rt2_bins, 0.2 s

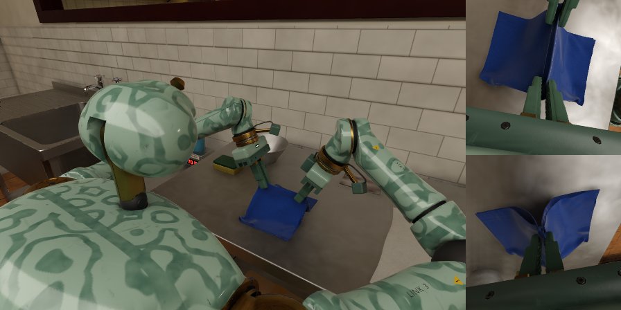R 535 -115 973, -1 44 -90, -100 -2 1, 7. L 533 -10 978, 0 -45 -89, -100 -1 1, 8. Camera -32 -298 1384, 73 51 -45, 57 -82 -1

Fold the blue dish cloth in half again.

0 111 128 159 128 128 127 238 110 128 158 129 129 127 238
